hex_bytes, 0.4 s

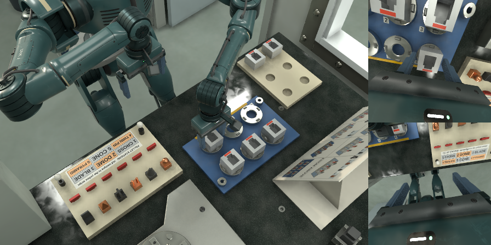R -127 828 656, 0 100 0, -74 0 -67, 110. L 61 1022 587, 6 100 -7, -79 0 -61, 66. Base. Camera 1085, -2 85 53, 100 2 0

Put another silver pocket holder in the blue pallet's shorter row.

8008008008008008000007836995F9800800800670800800800
